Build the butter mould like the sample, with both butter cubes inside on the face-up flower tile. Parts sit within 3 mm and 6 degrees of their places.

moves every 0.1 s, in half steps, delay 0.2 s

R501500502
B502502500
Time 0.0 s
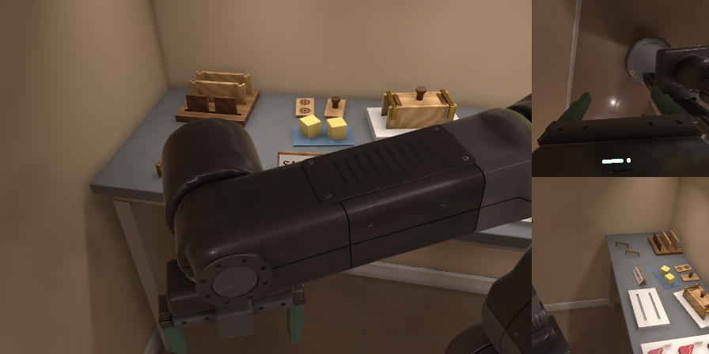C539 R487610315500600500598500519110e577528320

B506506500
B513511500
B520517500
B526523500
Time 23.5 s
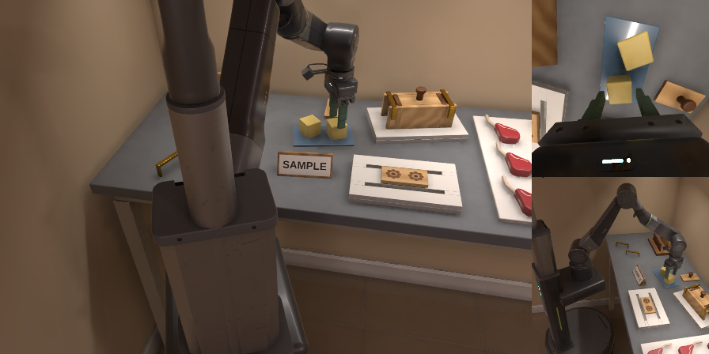C539 R540665513500600500477500597056e496549454

R499522498
R498514497
hold
hold
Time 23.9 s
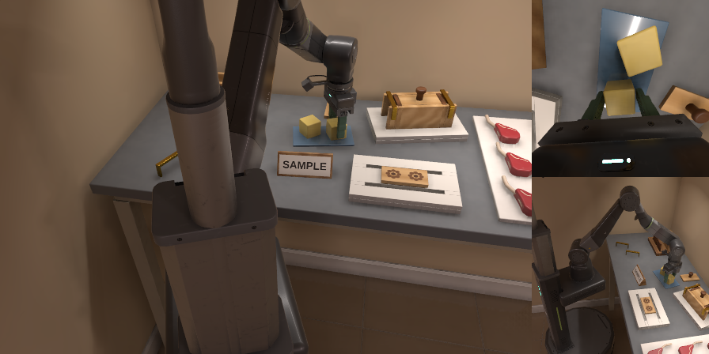C539 R540671513500600500477500597056e497552456

hold
R499498498500500500497
R499498498500500500496
hold
R499498498500500500497
hold
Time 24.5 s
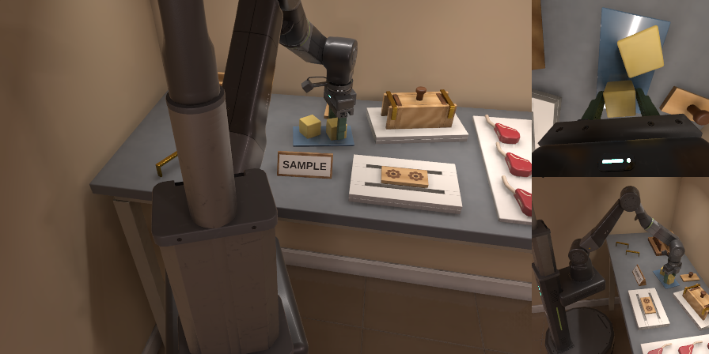C539 R540671513500600500477500597052e497552457

R499498498500500500497
hold
R498498497500500500497
hold
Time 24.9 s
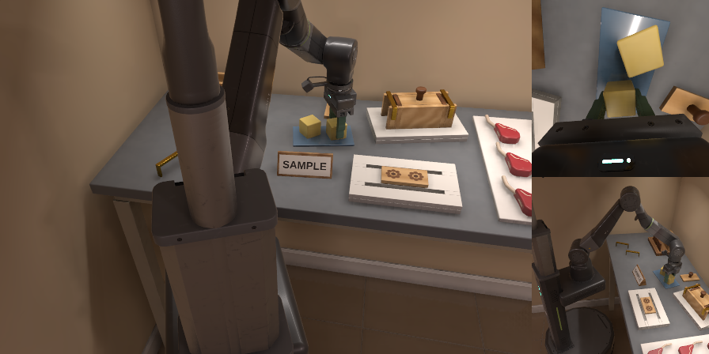C539 R540671513500600500477500597046e497552457

hold
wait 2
R499486498
R499470496
R507446486502502499500
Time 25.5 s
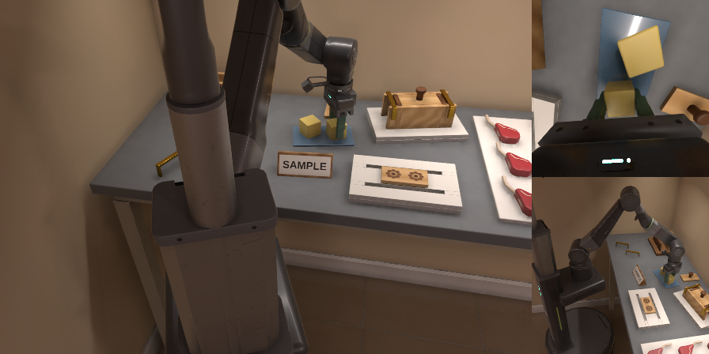C539 R540671513500600500477500597044e497551456

R519428471500506500500
R536432445500510500500
R551446425500514500500
R560466410500518500500
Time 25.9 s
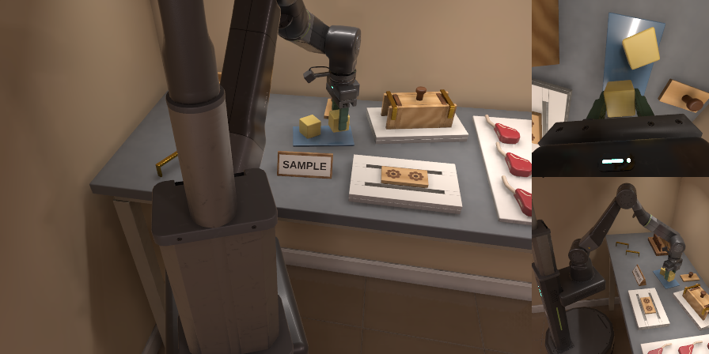C539 R543659509500600500480500598044e497545448

R564480408500522500500
R564492405500524500500
R564498405500524500500
R564502405499524498500
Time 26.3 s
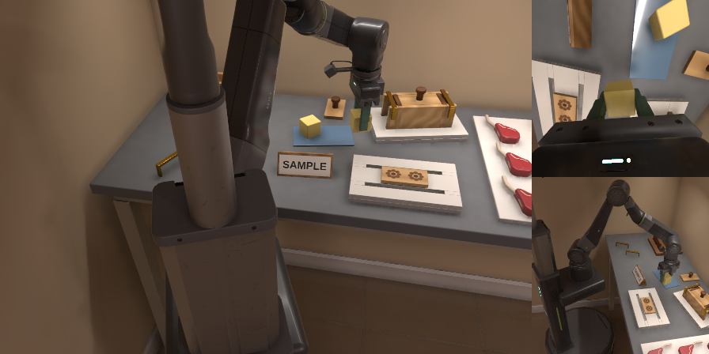C539 R556653491500600501494499600044e501541437

R565502407499522498500
R563504406497522499500
R560508410498520501500
R550520424500514500500
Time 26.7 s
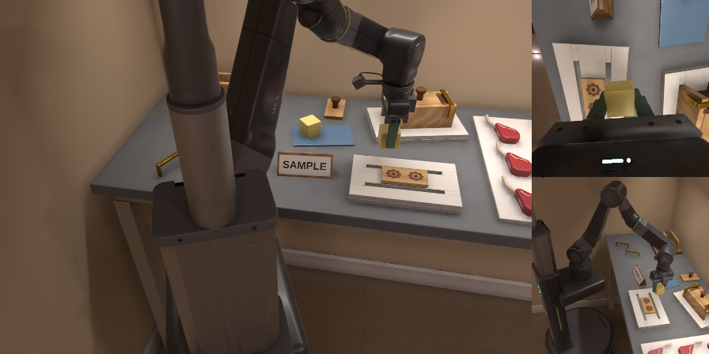C539 R570654471500600501511499599044e508541430

R537532444499508498500
R519532471499504498500
R505524489
R499512498
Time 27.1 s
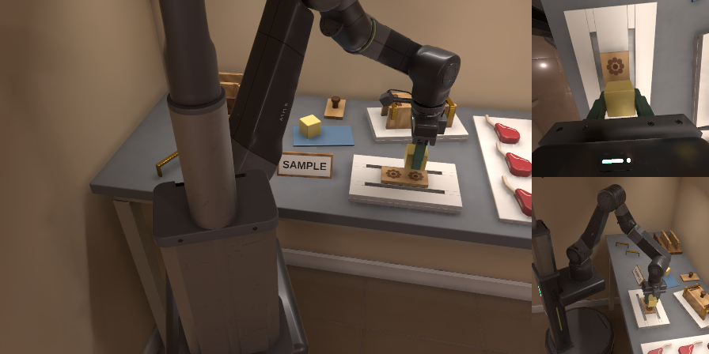C539 R580659456500600500521500598044e514543427

hold
hold
hold
hold
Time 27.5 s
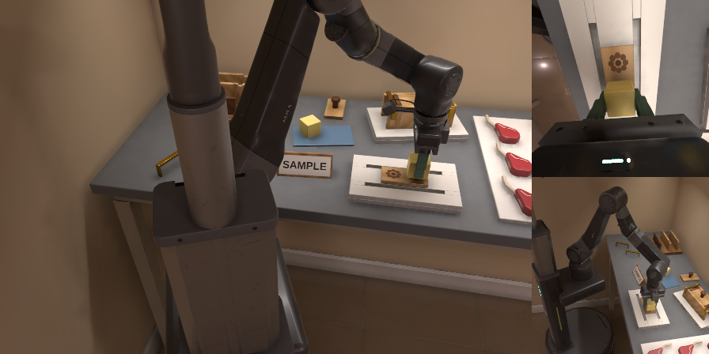C539 R581661456500600500521500598044e515543428

hold
R498500501
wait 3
R499504498
R499510498
R499510498
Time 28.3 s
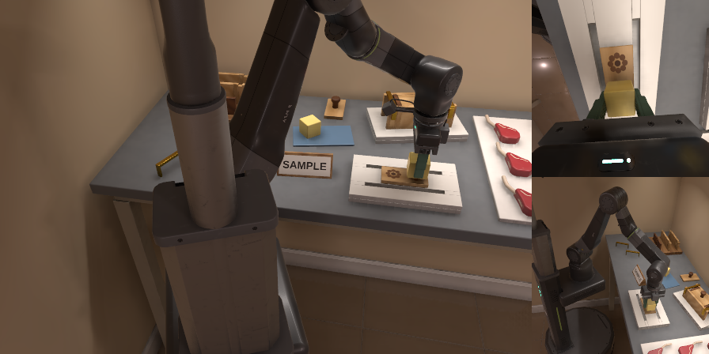C539 R581662456500600500521500598044e516543428

R497506499
R497502499
hold
hold
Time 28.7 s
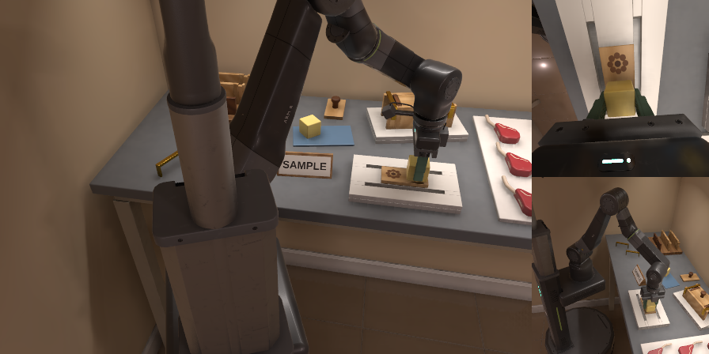C539 R581664456500600500521500598044e516544428

R499500498500500500512
hold
hold
hold
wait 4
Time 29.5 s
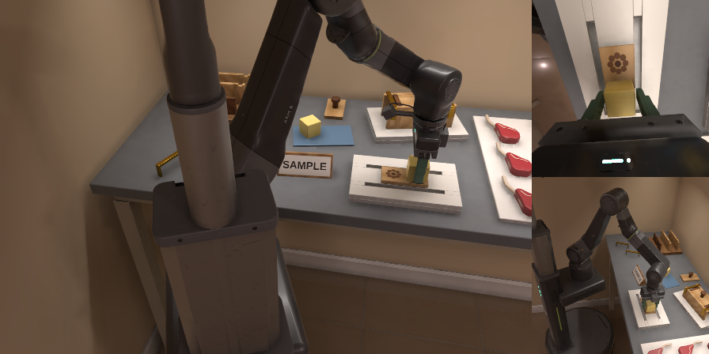C539 R581664456500600500521500598056e517544429

R497488499
R498472501
R498450501
R495436503
R479440519500496500500
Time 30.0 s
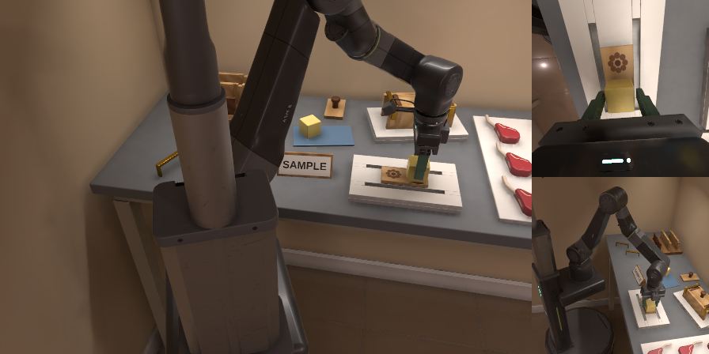C539 R581659456500600500521500598056e514542427

R459454539500490500500
R440476561500484500500
R429490573500478500500
R422500578500474500500
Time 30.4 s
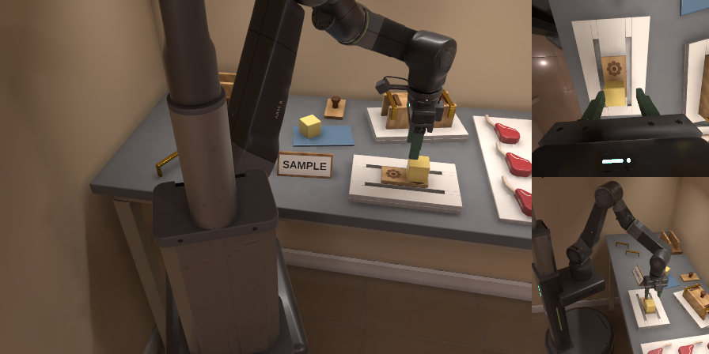C539 R573649464500600500514500599056e506539426

R420500579500472500500
R420500579500470500500
R422500578501470502500
R424500577501470502500
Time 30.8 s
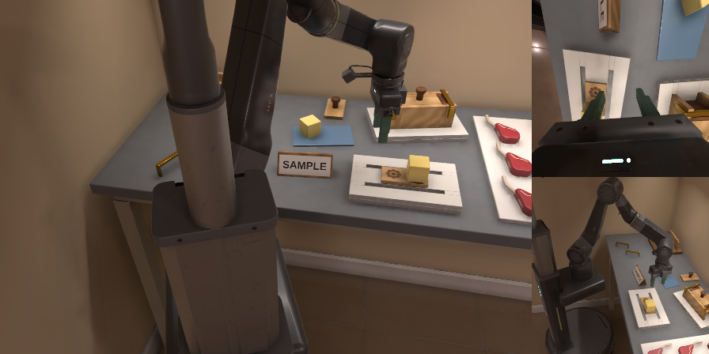C539 R557649481501600499494501600056e498538431

R424500577503468501500
R422500578503470501500
R422500578500472500500
R422500578500474500500
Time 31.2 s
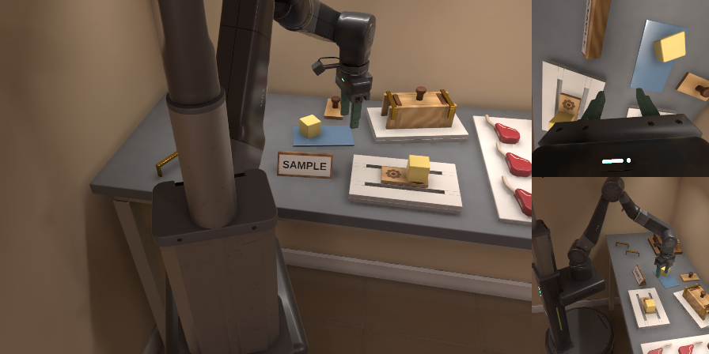C539 R541649497500600500472500596056e492539437

R425504576501476502500
R437512561501482502500
R451522546501486502500
R470522527
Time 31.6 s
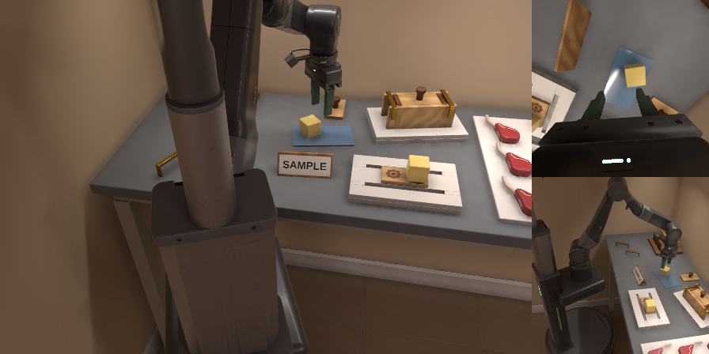C539 R525651513500600499456500590056e487542445

R486520512
R496510501502500499500
hold
hold
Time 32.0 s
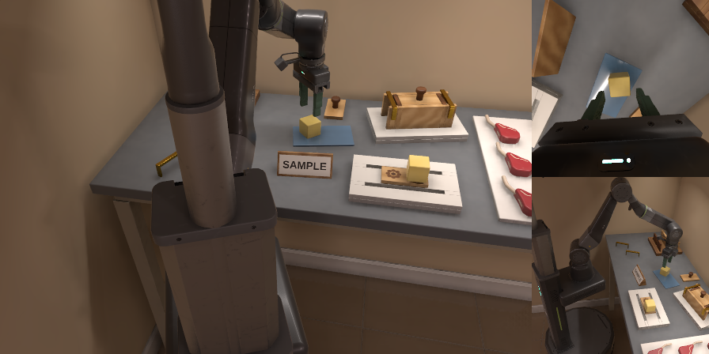C539 R521655517500600500453500588056e486544449

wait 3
R501498497
hold
R499498496
hold
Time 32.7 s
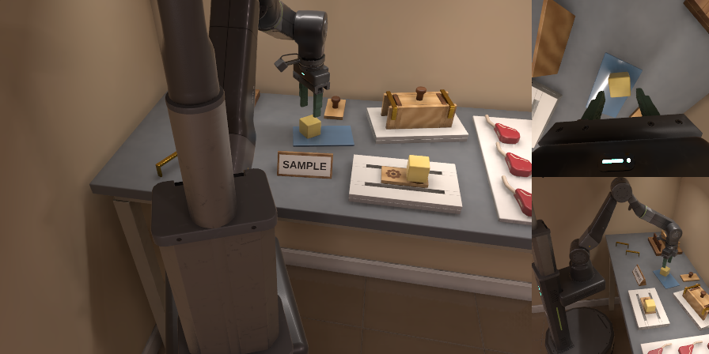C539 R522655517500600500453500588056e486544449

hold
hold
R499520498
R499542498
R499554498
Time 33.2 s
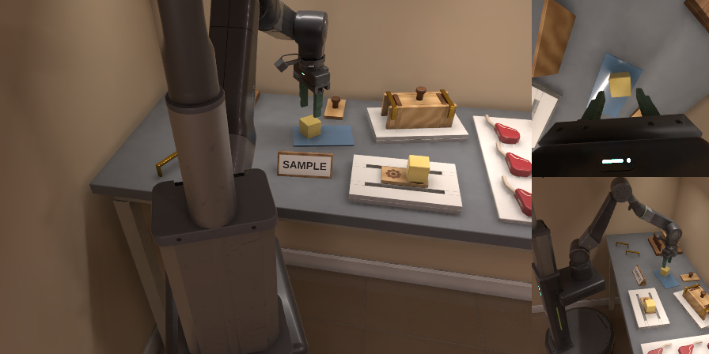C539 R522655517500600500453500588056e486544450

R498550497
R498542497
R499532498
R501522497
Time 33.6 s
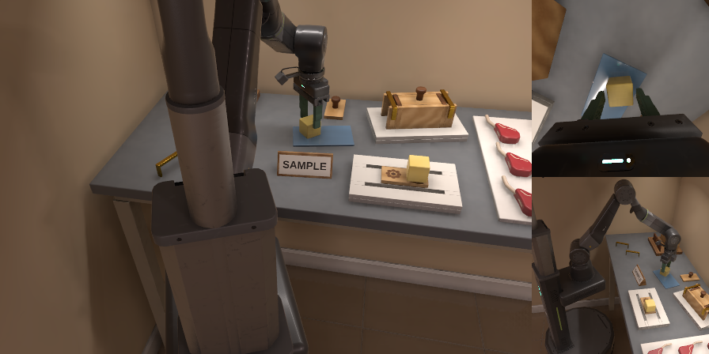C539 R522666517500600500453500588056e487548455

R501512497
R498504497
hold
hold
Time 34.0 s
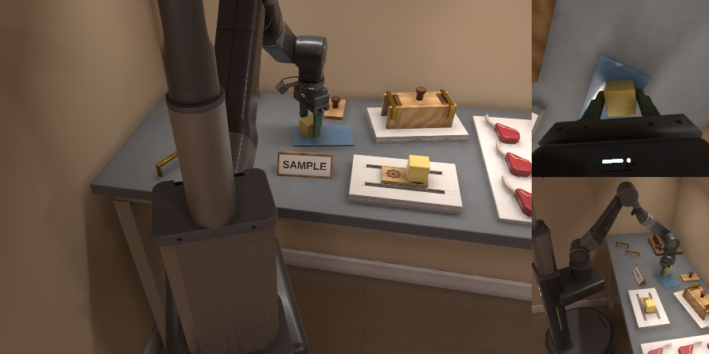C539 R522671517500600500453500588056e488549457

R499498498500502500497
R499498498500502500496
R499498498500500500500
hold
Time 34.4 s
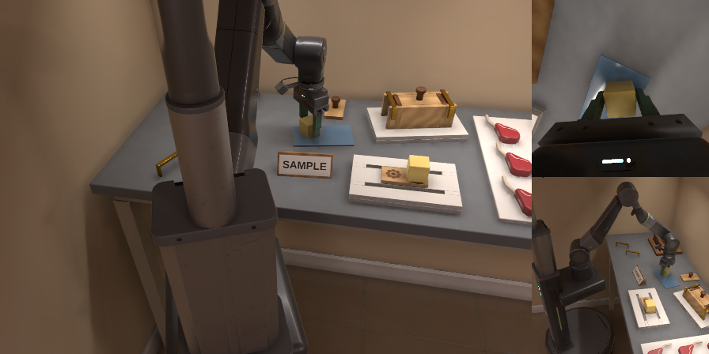C539 R522671517500600500453500588056e488549457

hold
R499498498500500500497
hold
R501498497500500500497
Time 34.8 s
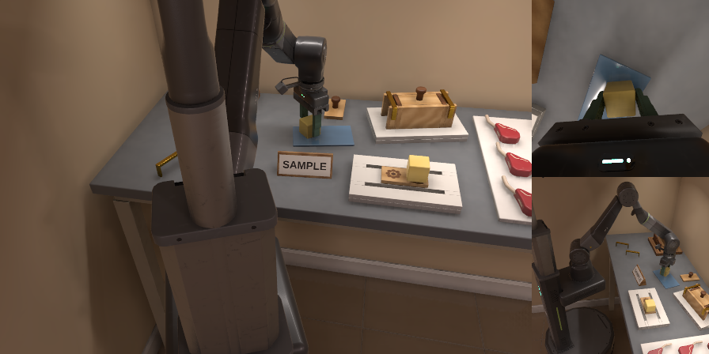C539 R522671517500600500453500588049e488550457

hold
R498498497500500500497
hold
hold
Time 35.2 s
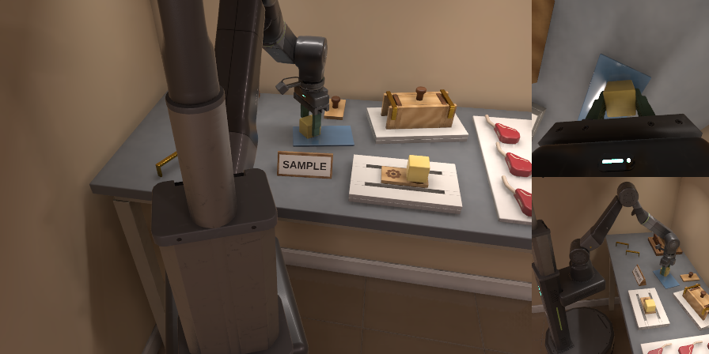C539 R522671517500600500453500588045e488550457

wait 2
R499488498
R501474497
R507452488502502499500
R515436476502506499500
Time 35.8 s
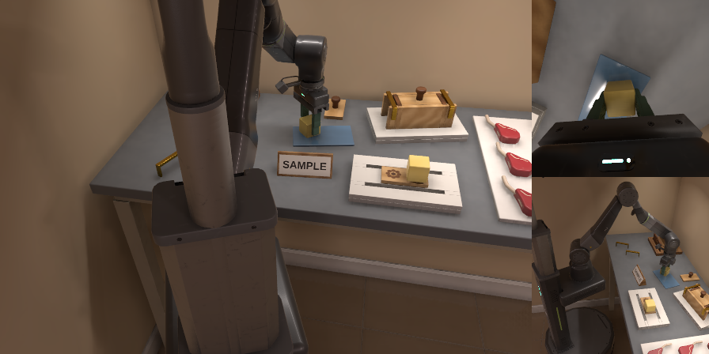C539 R522669517500600500453500588045e488549456

R532434455500512500500
R548444435500518500500
R559460423500524500500
R561474419500528500500
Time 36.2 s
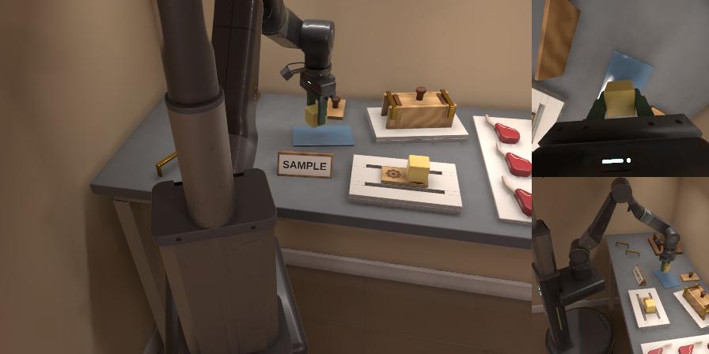C539 R528656508500600500461500592045e489542445

R563488418498530501500
R564494415498532501500
R564500415499534498500
R564502415499534498500
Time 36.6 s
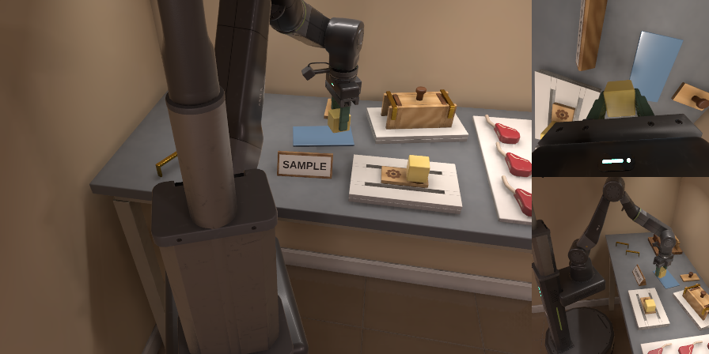C539 R542653491499600500481500598045e493538436

R564502415500534500500
R564502415500532500500
R562504416499528498500
R558510421499524498500
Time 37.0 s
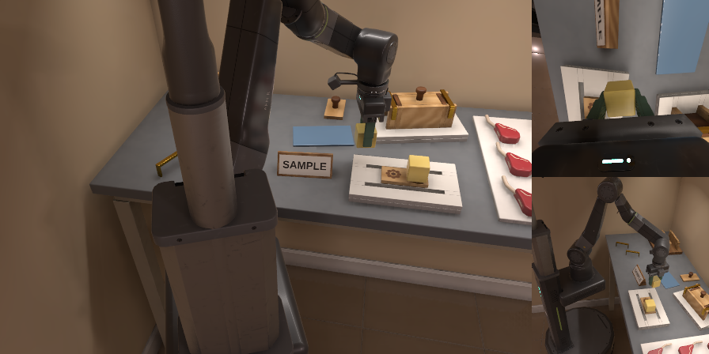C539 R556654473499600501506499600045e499537429

R548522438499518498500
R534532456499512498500
R516530477
R503522491500502500500
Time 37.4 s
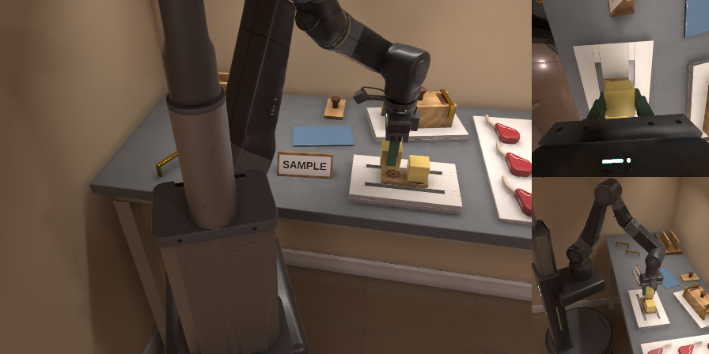C539 R567659460500600500520500598045e506539426

R499512498
hold
hold
hold
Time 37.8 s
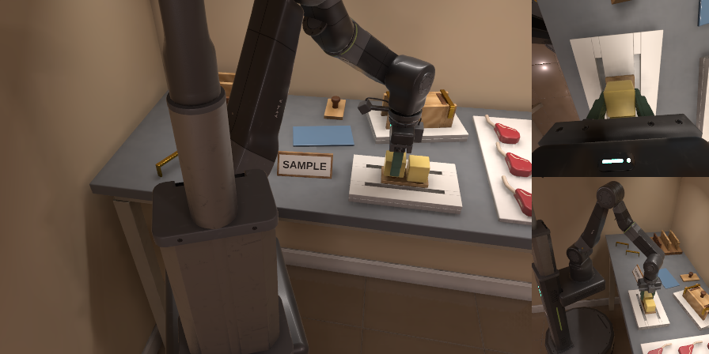C539 R568662459500600500521500598045e508540427

hold
hold
R497498502
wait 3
R499504498
R499510498
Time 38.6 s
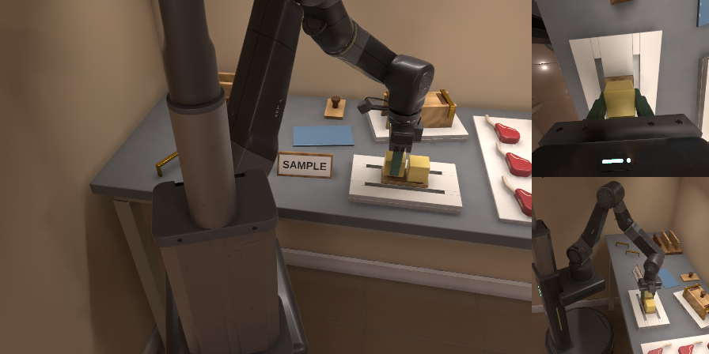C539 R568662459500600500521500598045e508540427

R497510499
R497506499
hold
R499500498
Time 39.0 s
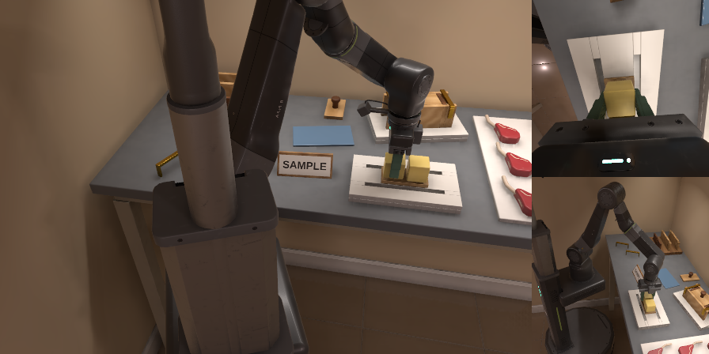C539 R568664459500600500521500598045e509540428

hold
hold
R497500499500500500511
hold
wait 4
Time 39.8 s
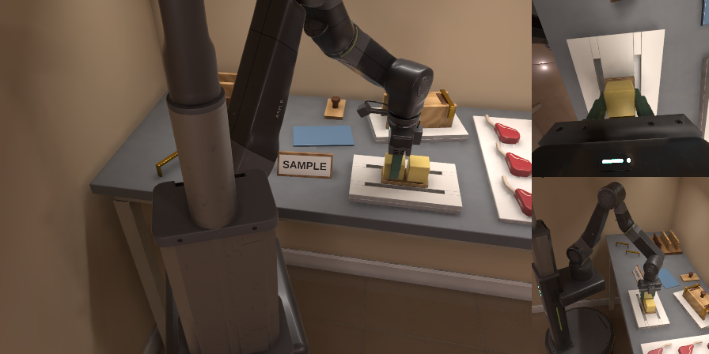C539 R568664459500600500521500598056e509541428

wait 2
R499486498
R497472499
R496448501
R493432504
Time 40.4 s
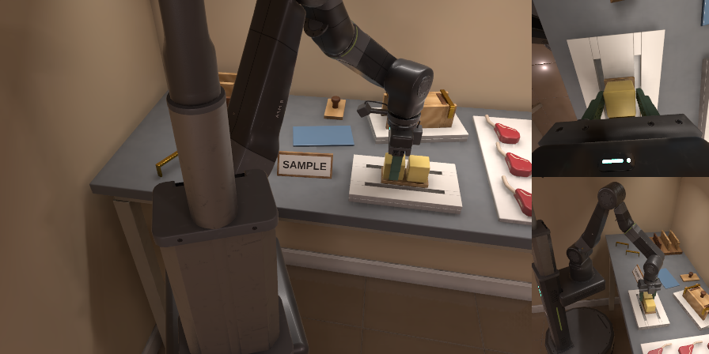C539 R568662459500600500521500598056e507540427

R475436524
R454454547500500500470
R434472567
R424486577
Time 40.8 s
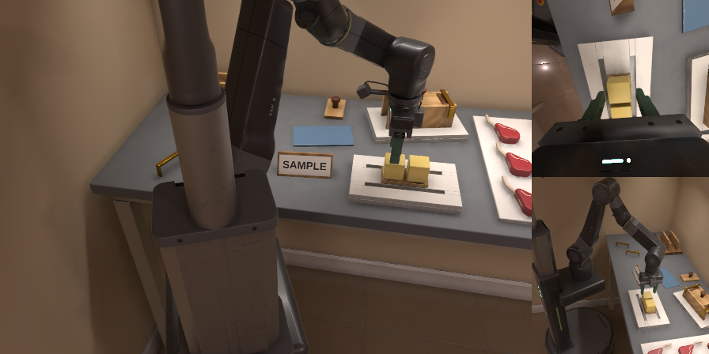C539 R564650462500600500521500598056e499536424

R420492579
R421492581
R421492581
R419494580
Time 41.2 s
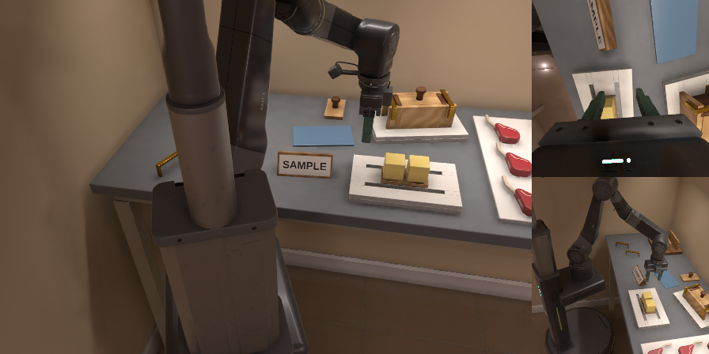C539 R549647478500600500521500598056e492535428

R419494580
R420492579
R421492581
R420492579
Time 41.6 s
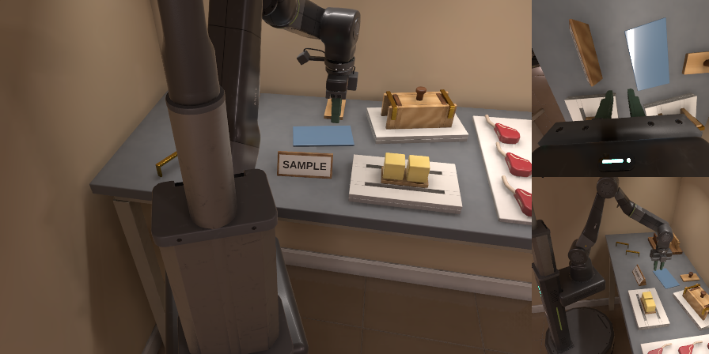C539 R532646496500600500521500598026e486536434

R420492579
R420492579
R420494579
R420494579
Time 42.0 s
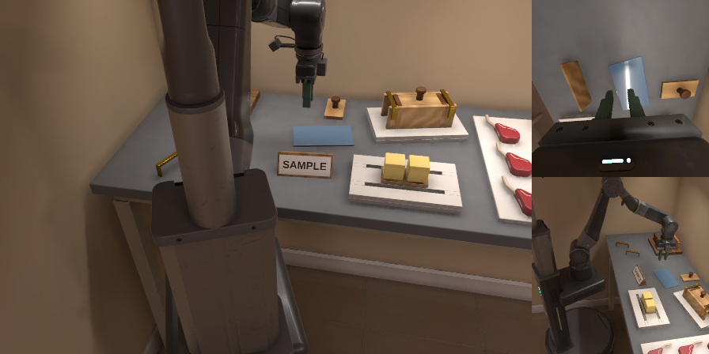C539 R515644513500600500521500598026e480539442

R422492578
R423492579
R423492579
R422492578
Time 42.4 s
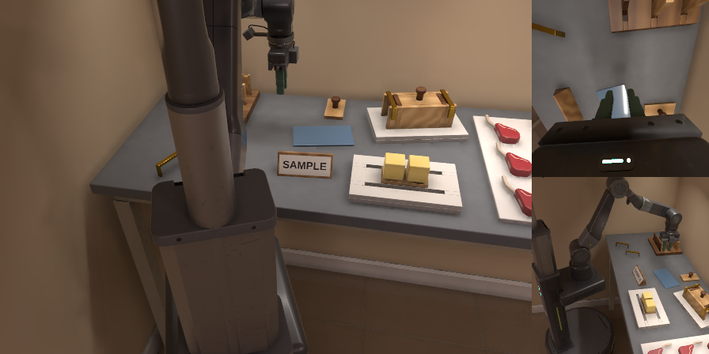C539 R498643530500600500521500598026e474544452

R422492578
R420492579
R420492579
R422492578
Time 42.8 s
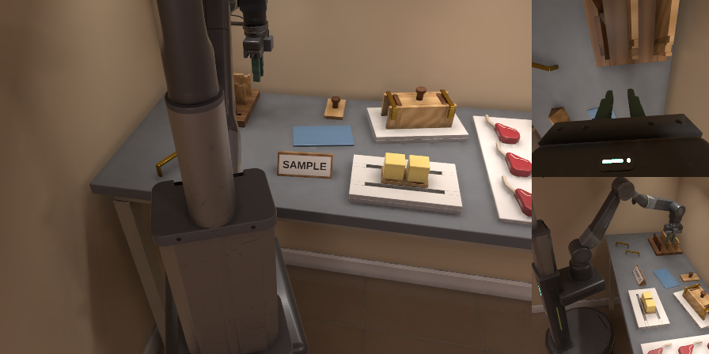C539 R481642548500600500521500598026e467552463

R422494578
R425496576
R435506565
R449516550
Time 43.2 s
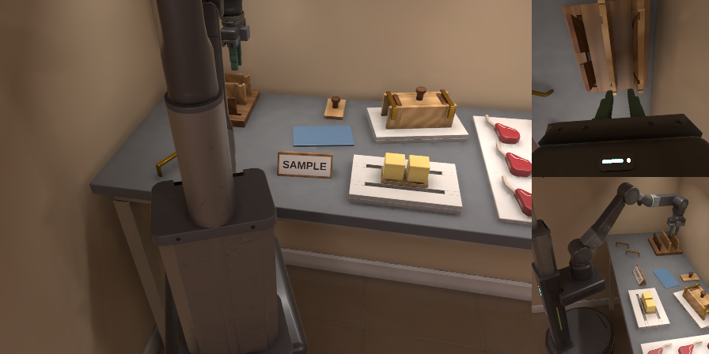C539 R464640565500600500521500598026e459565475

R471520529
R487520513
hold
R499504498
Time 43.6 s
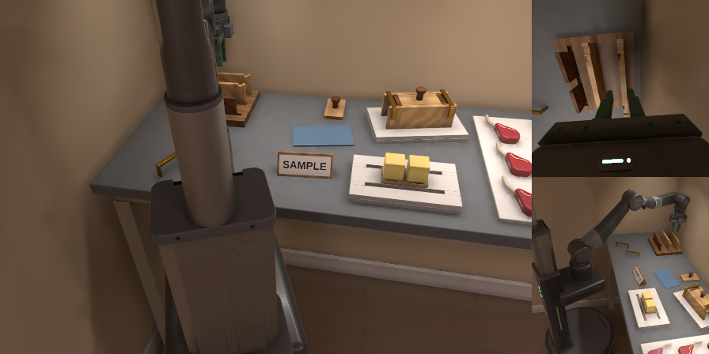C539 R455644574500600500521500598026e455574482

hold
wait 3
R502498496
R504498495
hold
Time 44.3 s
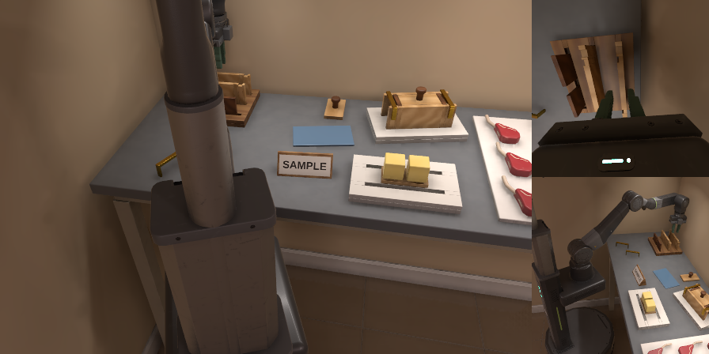C539 R455645574500600500521500598026e455574482

hold
hold
R502520503
R503540508
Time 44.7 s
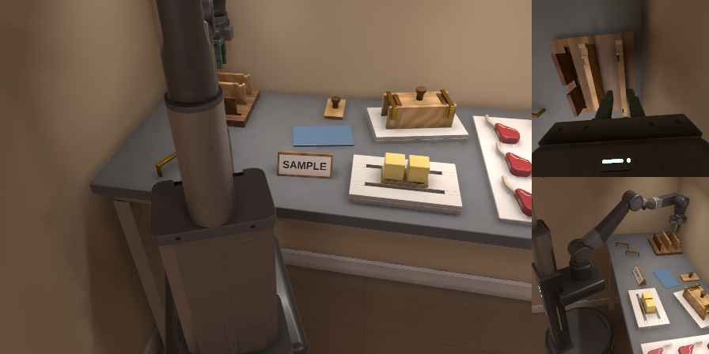C539 R455645574500600500521500598026e455574482

R502542506
R500528500
R499516496
R501510497
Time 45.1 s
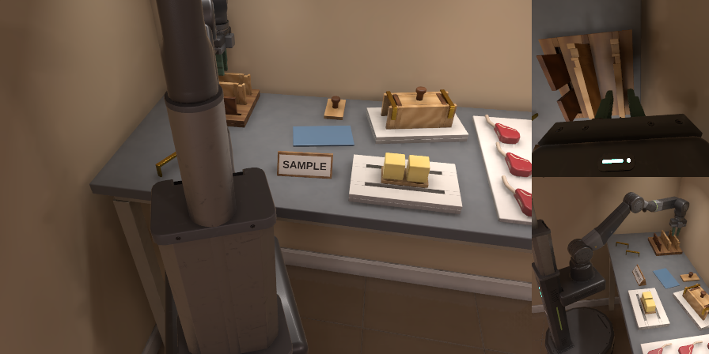C539 R456653575500600500521500598026e455577484

hold
hold
R499498498500500500474
hold
